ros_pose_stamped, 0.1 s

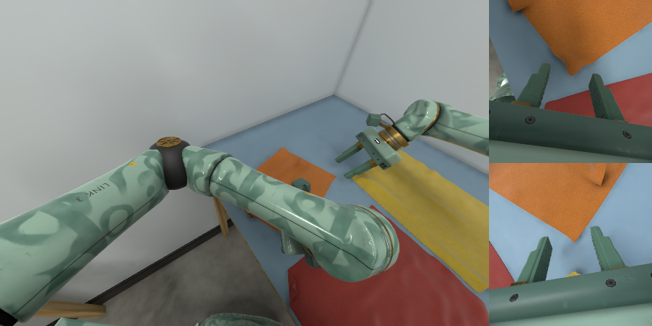R 557 -259 871, -11 60 -80, 98 17 -1, 52. L 334 -97 874, 34 6 -94, 17 -99 0, 52. Base. Head 6 49. Camera 179 7 1288, 66 7 -75, 10 -100 0
right_pose: {position: {x: 0.5566, y: -0.2590, z: 0.8714}, orientation: {x: -0.610, y: -0.725, z: -0.203, w: 0.248}}
right_gripper: {position: 0.0519}
left_pose: {position: {x: 0.3344, y: -0.0967, z: 0.8740}, orientation: {x: -0.981, y: -0.085, z: -0.175, w: 0.014}}
left_gripper: {position: 0.0519}
base: {forward: 0.0000, left: 0.0000, turn_left: 0.000}
head: {pan: 0.098, tilt: 0.850}

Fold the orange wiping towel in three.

right_pose: {position: {x: 0.5552, y: -0.2539, z: 0.8625}, orientation: {x: -0.606, y: -0.728, z: -0.201, w: 0.249}}
left_pose: {position: {x: 0.3392, y: -0.0974, z: 0.8658}, orientation: {x: -0.978, y: -0.085, z: -0.190, w: 0.014}}
base: {forward: 0.0002, left: 0.0000, turn_left: 0.000}
head: {pan: 0.099, tilt: 0.849}
